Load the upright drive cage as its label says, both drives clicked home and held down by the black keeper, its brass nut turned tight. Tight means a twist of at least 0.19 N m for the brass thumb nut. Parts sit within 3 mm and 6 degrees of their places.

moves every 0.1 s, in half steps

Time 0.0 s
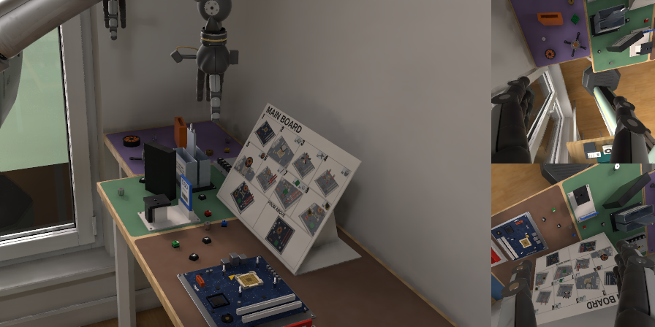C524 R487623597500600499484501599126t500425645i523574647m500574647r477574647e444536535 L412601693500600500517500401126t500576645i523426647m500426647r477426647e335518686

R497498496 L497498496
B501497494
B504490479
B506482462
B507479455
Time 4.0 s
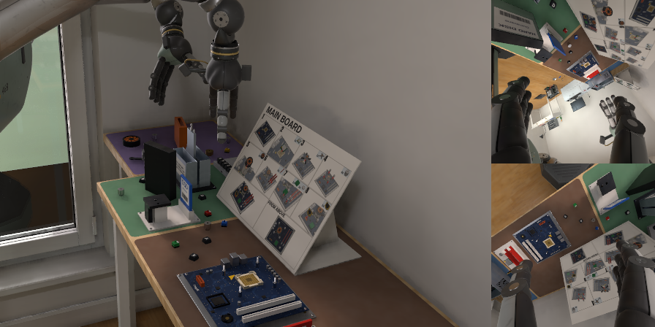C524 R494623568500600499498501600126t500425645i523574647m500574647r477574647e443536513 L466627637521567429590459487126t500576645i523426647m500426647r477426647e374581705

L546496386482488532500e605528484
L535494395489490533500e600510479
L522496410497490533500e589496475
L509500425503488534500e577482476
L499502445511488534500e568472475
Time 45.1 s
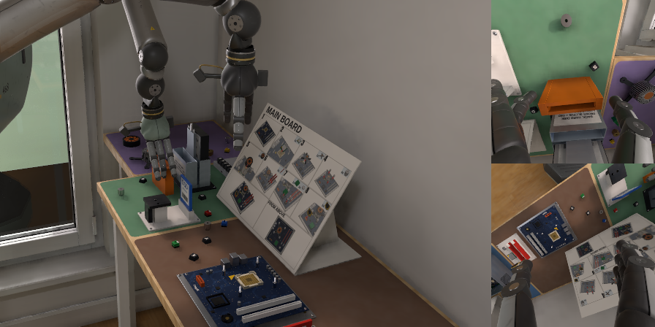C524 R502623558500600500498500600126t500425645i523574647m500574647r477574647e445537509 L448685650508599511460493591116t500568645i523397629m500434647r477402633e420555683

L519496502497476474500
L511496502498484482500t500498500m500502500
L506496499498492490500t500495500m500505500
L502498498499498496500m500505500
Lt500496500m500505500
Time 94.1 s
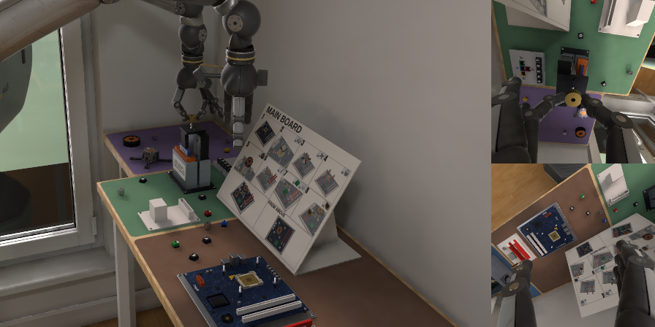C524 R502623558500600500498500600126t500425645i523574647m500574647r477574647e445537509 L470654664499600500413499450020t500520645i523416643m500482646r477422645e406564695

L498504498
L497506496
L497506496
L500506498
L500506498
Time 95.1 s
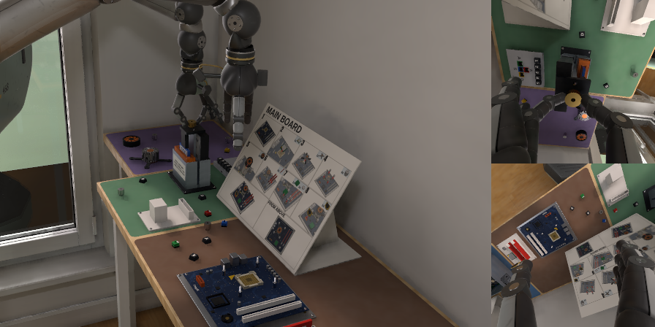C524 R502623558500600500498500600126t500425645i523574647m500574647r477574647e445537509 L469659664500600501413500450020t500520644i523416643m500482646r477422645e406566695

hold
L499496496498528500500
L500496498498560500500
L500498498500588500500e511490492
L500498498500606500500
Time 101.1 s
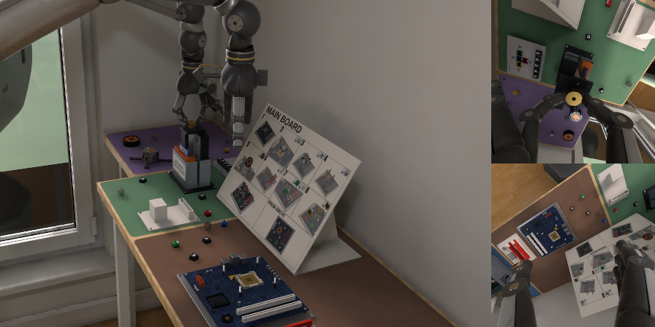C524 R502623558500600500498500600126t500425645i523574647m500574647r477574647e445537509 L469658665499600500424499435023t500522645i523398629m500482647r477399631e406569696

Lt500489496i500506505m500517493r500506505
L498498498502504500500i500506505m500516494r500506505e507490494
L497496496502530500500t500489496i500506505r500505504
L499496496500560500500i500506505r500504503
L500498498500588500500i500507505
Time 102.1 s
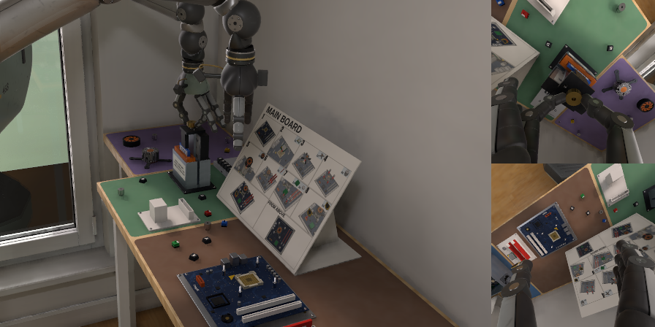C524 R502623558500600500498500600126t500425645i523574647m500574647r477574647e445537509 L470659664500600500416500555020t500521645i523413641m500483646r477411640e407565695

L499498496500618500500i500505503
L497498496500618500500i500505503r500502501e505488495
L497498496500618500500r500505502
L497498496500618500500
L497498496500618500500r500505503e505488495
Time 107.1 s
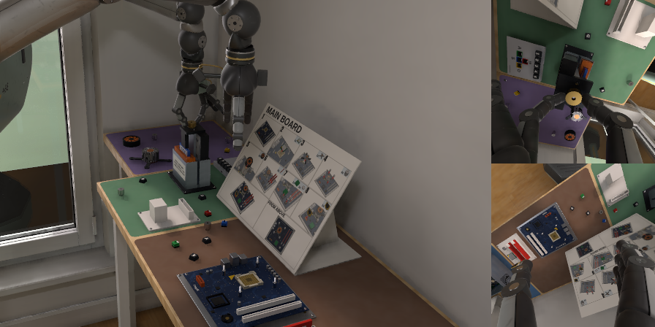C524 R502623558500600500498500600126t500425645i523574647m500574647r477574647e445537509 L469659665499600500424500435023t500522645i523397629m500481647r477397629e406568696

Lt500493497i500503503m500510496r500502502
Lt500489496i500506505m500515493r500505505
L498498498500506500500t500488496m500516493r500507506
L499496496500530500500i500506505r500507506
L499496496500558500500i500506505m500515494r500506505
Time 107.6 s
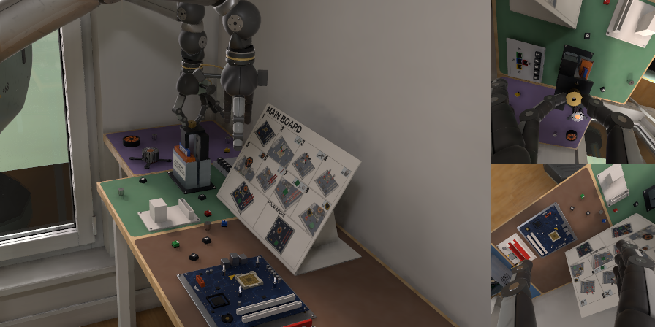C524 R502623558500600500498500600126t500425645i523574647m500574647r477574647e445537509 L470659665499600500419500442020t500521645i523403634m500483646r477403634e407568695

L500496498500588500500i500507505r500507505e504490497
L500496498500610498500r500506504
L499498496500616500500i500506504
L500498498500616500500i500507504r500504502e507490494
L500498498500620500500i500507504r500505503
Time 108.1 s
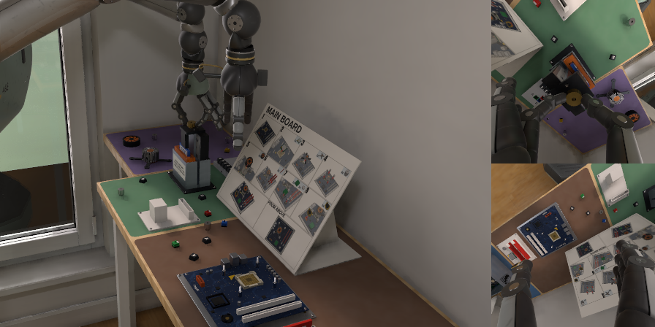C524 R502623558500600500498500600126t500425645i523574647m500574647r477574647e445537509 L470659664500600500406500535020t500521645i523412640m500483646r477411640e407567695

L499496496500618500500
L497498496500618500500i500504502r500505503e505488495
L498498498500620500500i500504502
L498498498500620500500
L497498496500618500500
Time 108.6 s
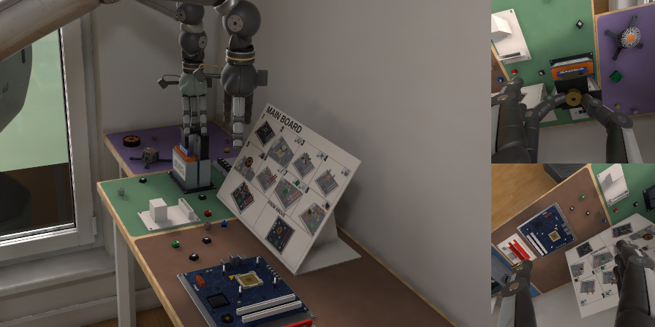C524 R502623558500600500498500600126t500425645i523574647m500574647r477574647e445537509 L470659664500600500490500600020t500520645i523419644m500483646r477417643e407564694

L497498496500618500500i500503501m500516494e505488495
L495498497500620500500
L496498499500620500500
L496498499500618500500e503486495
L494498499500618500500
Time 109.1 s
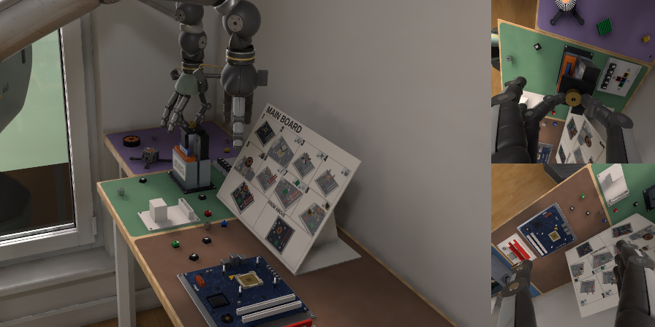C524 R502623558500600500498500600126t500425645i523574647m500574647r477574647e445537509 L470659664500600500585501553020t500520645i523422645m500483646r477418644e407562694

L494498499500618500500
L494498499500616500500
L494498499500618500500
L496498499500620500500
L496498499500620500500
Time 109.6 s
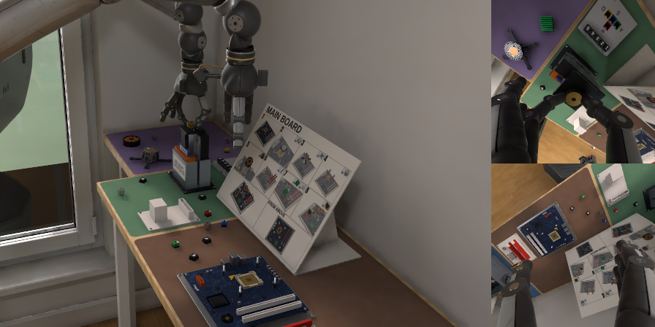C524 R502623558500600500498500600126t500425645i523574647m500574647r477574647e445537509 L469659664499600500584501446020t500520645i523422645m500483646r477418644e407560693

L496498501500616498500e500506502
L496498501500620498500
L496498501500618500500
L498498500500616500500t500492498m500512496
L498498500500598500500t500497499m500504499
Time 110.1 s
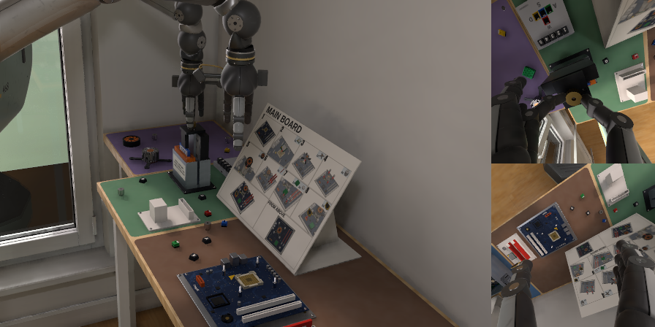C524 R502623558500600500498500600126t500425645i523574647m500574647r477574647e445537509 L469659664500600500490500400020t500521645i523422645m500483646r477418644e407560694

L498498498500570500500t500501500m500499500
L496498499500514500500
L496498499500454500500t500501500m500499500
L497498496500414500500t500501500
L497498496500392500500t500503500m500497500e507506496
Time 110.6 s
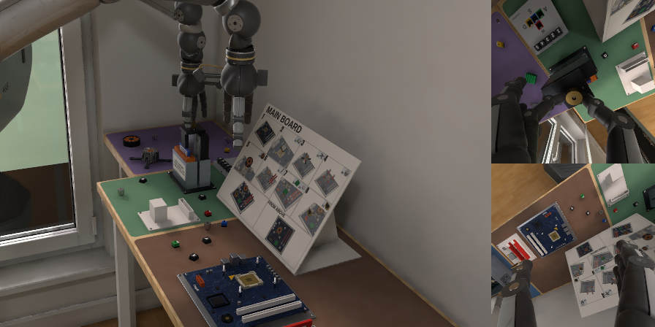C524 R502623558500600500498500600126t500425645i523574647m500574647r477574647e445537509 L469659664500600500496500400024t500523645i523422645m500481647r477418644e406561694

L497498496502384500500t500507500i500492496m500493500r500493496
L499496496502382500500t500508500i500486492r500488493
L499498496500382500500t500505500i500486492r500485490
L499498496500380500500t500501500i500487491r500487490e506506499
L497498496500382500500i500489492m500499500r500493494
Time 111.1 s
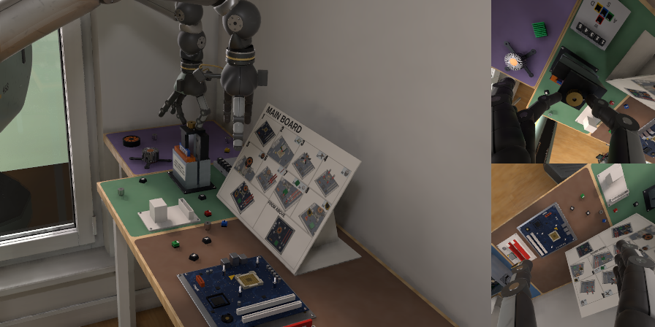C524 R502623558500600500498500600126t500425645i523574647m500574647r477574647e445537509 L469659664500600500587500451038t500529645i523408637m500474647r477403635e406564694

L499496496502382500500i500491494r500496496
L500498498502382500500r500496497
L502498498500382500500i500496497e504504499
L500498498500382500500
L500496498500382500500r500496496
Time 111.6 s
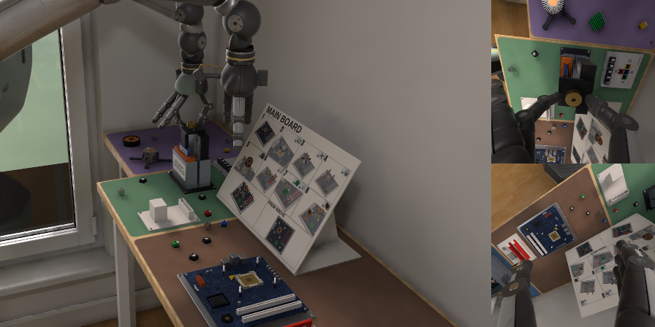C524 R502623558500600500498500600126t500425645i523574647m500574647r477574647e445537509 L470659664500600500582500557037t500529645i523398630m500474647r477401633e407566695

L500498498500382500500r500496496e504504499
L500498500500380500500
L500498500502382500500r500498498
L500498498500382500500
L500498498500380500500e505498497
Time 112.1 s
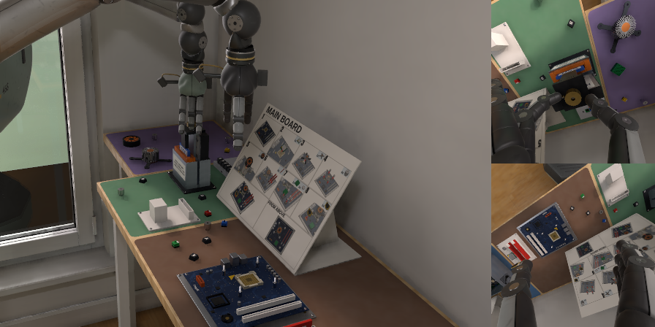C524 R502623558500600500498500600126t500425645i523574647m500574647r477574647e445537509 L470659664500600500485500599037t500528645i523398630m500474647r477402633e407568695

L498498498500382500500e507490494
L498496498500384500500r500495495
L496496499500382500500t500498500m500502500e502502500
L496498499500382500500t500495500m500505500
L498498498500382500500t500495500e504496497
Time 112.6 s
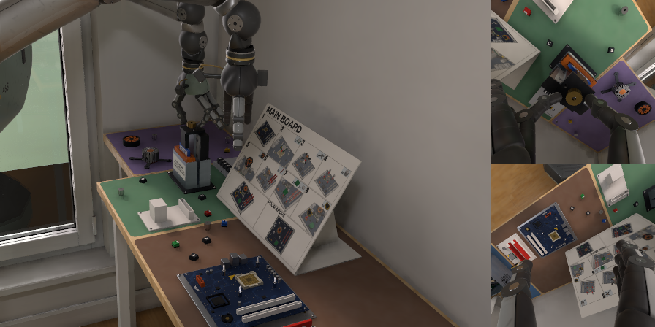C524 R502623558500600500498500600126t500425645i523574647m500574647r477574647e445537509 L470659664500600500405500531034t500527645i523398630m500475647r477402633e407568695

L496498499500380500500t500495500m500505500e505490495
L498496498502386500500t500495500m500505500
L496496499500402500500t500495500m500505500
L496498499500426500500t500499500m500505500
L497498496500458500500m500505500
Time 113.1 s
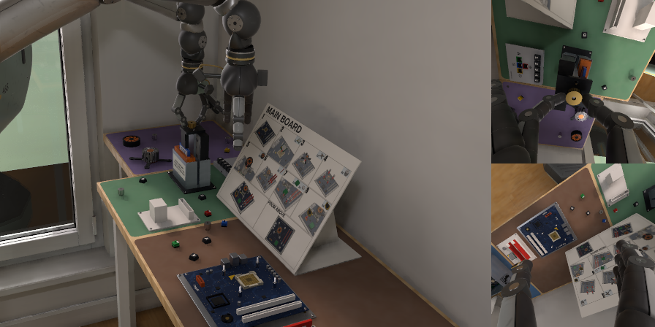C524 R502623558500600500498500600126t500425645i523574647m500574647r477574647e445537509 L469659665499600500421499439023t500522645i523398630m500482647r477402633e406568695

L499498496500486500500t500496499m500504499
Lt500492497i500502502m500510496r500498498
Lt500487496i500506505m500515494r500501501
L497498496500506500500m500516493r500504503
L498496498500530500500t500488496i500507505r500505504e504490497
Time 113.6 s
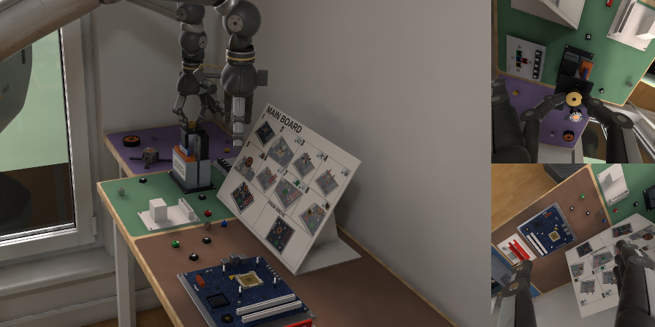C524 R502623558500600500498500600126t500425645i523574647m500574647r477574647e445537509 L470659665499600500424499436020t500521645i523402633m500483647r477404635e406568695

L498496498500560500500i500506505r500505504
L499496496500588498500i500507505r500506504
L499498496500608498500i500507504r500504502
L499498496500616500500e507488494
L499496496502620500500i500501500r500504502
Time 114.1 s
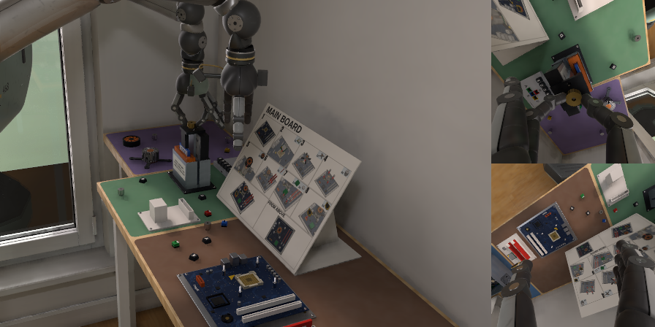C524 R502623558500600500498500600126t500425645i523574647m500574647r477574647e445537509 L470659664500600500401500514020t500521645i523415642m500483646r477412640e407566695

L499496496500618500500r500507504
L499498496500620500500e507490494
L497498496500620500500
L497496496500616500500r500504502
L497498496500620500500e505488495
